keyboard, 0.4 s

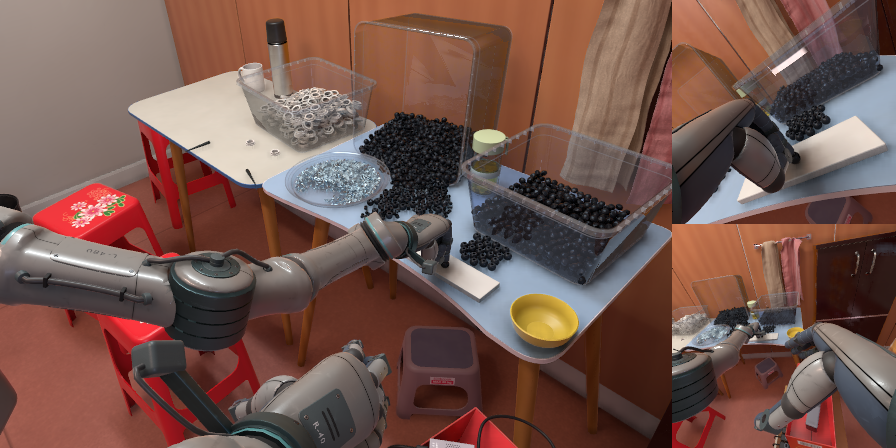R -52 378 292, -32 69 65, 89 -3 46, 93, tips 15 -10 122, 21 103 119, 4 105 123, -13 105 119, -28 101 98. L 171 653 782, 36 90 23, -58 41 -71, 0, tips 22 -45 80, 19 -44 116, 6 -37 87, -9 -31 78, -20 -32 71. Camera 686, -4 58 81, 100 6 0

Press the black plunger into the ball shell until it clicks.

L> a1 r13 w1 k3 q1 index 0 -1 1
